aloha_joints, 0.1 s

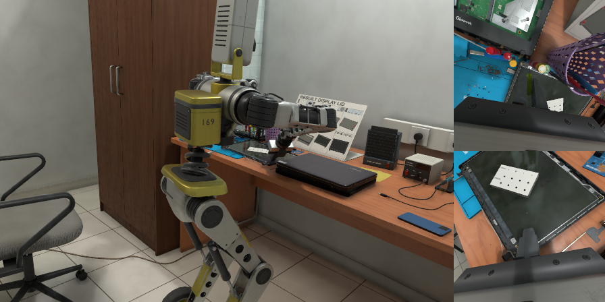R joints 81 -3 -111 76 -98 28 7, 427 200 772, 13 63 -77, 98 -21 -1, 0. L joints 89 65 -93 63 -86 78 -159, 510 507 869, 15 -3 -99, 38 -92 9, 10. Torso joints 343. Base. Camera -632 -1185 1320, 48 83 -29, 87 -49 4
[1.554, 1.137, -1.624, 1.105, -1.509, 1.359, -2.781, 0.09, 1.416, -0.045, -1.945, 1.334, -1.709, 0.489, 0.116, 0.00, 0.343, 0.000, 0.000, 0.000]

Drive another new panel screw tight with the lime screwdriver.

[1.581, 1.133, -1.652, 1.097, -1.495, 1.368, -2.273, 0.00, 1.413, -0.047, -1.947, 1.329, -1.706, 0.491, 0.112, 0.00, 0.343, 0.000, 0.000, 0.000]
